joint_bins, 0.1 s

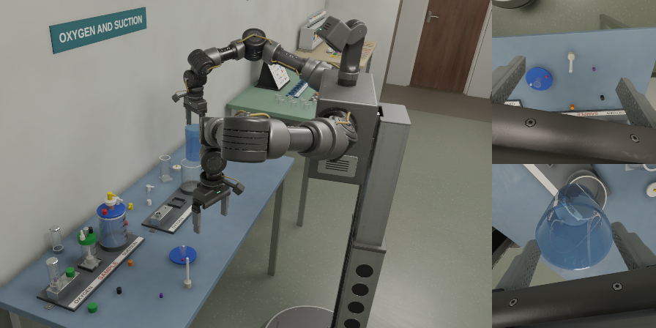R joints 110 16 -124 71 -69 27 -87, 634 -223 336, 0 1 -100, 78 -63 -1, 87. L joints 122 58 -130 131 -70 5 133, 391 381 306, 0 0 -100, 43 90 0, 110. Torso joints 880. Base. Camera 108 1420 1052, 16 -87 -46, -98 -21 6

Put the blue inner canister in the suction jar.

125 127 126 122 130 129 124 195 128 128 128 128 128 128 128 255 128 128 128 128
